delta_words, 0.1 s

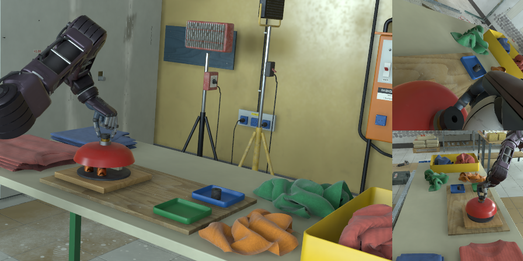R -248 351 1552, 1 100 0, 99 -1 -14, 15, tips 12 21 104, 13 58 105, 6 38 53, -8 36 47, -18 35 43. Base. Camera 505, 2 20 98, 100 -7 0

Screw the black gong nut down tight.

R left 1 ccw 2 close 14t501503499i501496499m500500500r500500500l501499501 B500500500
